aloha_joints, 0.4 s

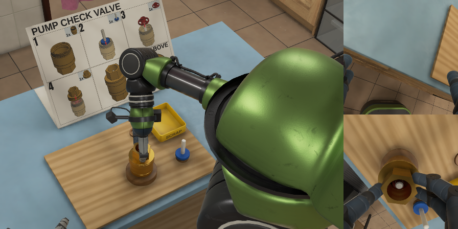R joints -9 29 57 31 -111 53, 579 -93 115, 1 -1 -100, 77 -64 1, 37, tips 0 -31 145, 12 23 146, -12 24 146. L joints 26 -1 84 67 -85 53, 534 256 100, 53 -27 -81, 6 -93 35, 126, tips 0 75 145, 12 -74 147, -12 -74 147. Torso joints 829. Camera -38 517 1128, 46 -53 -71, -73 -68 4
[0.454, -0.017, 1.468, 1.174, -1.479, 0.934, 1.00, 0.000, 0.075, 0.145, 0.012, -0.074, 0.147, -0.012, -0.074, 0.147, -0.149, 0.507, 0.996, 0.535, -1.942, 0.929, 0.29, 0.000, -0.031, 0.145, 0.012, 0.023, 0.146, -0.012, 0.024, 0.146, 0.829]

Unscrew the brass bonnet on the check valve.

[0.454, -0.018, 1.470, 1.175, -1.480, 0.934, 1.00, 0.000, 0.075, 0.145, 0.012, -0.074, 0.147, -0.012, -0.074, 0.147, -0.132, 0.465, 1.063, 0.615, -1.865, 1.121, 0.38, 0.000, -0.036, 0.145, 0.012, 0.031, 0.146, -0.012, 0.032, 0.146, 0.829]
